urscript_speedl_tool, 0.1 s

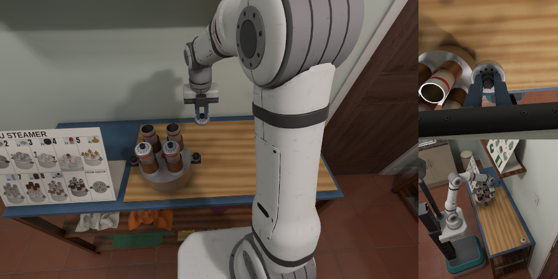R -26 487 523, 1 100 0, 100 -1 5, 16. Base. Camera 753, 0 77 64, 100 0 0

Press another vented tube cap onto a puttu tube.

speedl(in_tool([-0.016, -0.220, -0.065, 0.00, 0.00, 0.00]), a=5)
rq_move(254)
set_base([0.000, 0.000, 0.00])
